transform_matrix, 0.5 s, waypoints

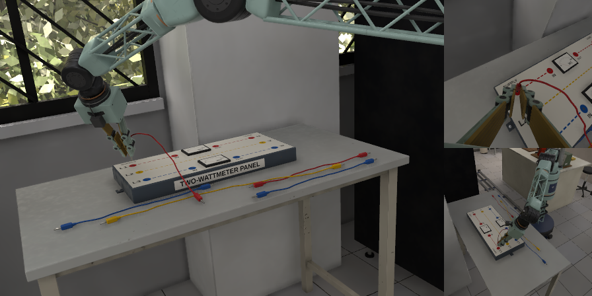R 598 -974 116, -35 -40 -85, -76 64 1, 11. Camera 895 408 521, -40 -87 -30, -89 44 -9
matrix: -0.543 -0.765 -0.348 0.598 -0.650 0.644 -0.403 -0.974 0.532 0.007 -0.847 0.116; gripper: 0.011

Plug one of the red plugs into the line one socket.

matrix: -0.542 -0.765 -0.347 0.599 -0.651 0.644 -0.402 -0.973 0.531 0.008 -0.847 0.114; gripper: 0.000
